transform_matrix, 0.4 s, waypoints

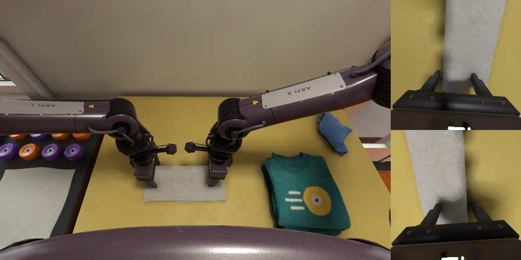R 362 -54 800, -5 11 -99, 100 0 -5, 74. L 359 138 799, -5 -10 -99, -100 0 5, 74. Base. Head 0 56. Camera 128 0 1416, 55 0 -83, 0 -100 0
right matrix: 0.010 0.999 -0.052 0.362 0.994 -0.004 0.109 -0.054 0.109 -0.053 -0.993 0.800; gripper: 0.074
left matrix: 0.002 -0.999 -0.050 0.359 -0.995 0.003 -0.097 0.138 0.097 0.050 -0.994 0.799; gripper: 0.074
base: 0.000 0.000 0.000
head: 0.000 0.979

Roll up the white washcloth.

right matrix: 0.009 0.999 -0.050 0.362 0.994 -0.004 0.110 -0.054 0.109 -0.050 -0.993 0.797; gripper: 0.067
left matrix: 0.002 -0.999 -0.048 0.358 -0.995 0.003 -0.098 0.138 0.098 0.048 -0.994 0.796; gripper: 0.067
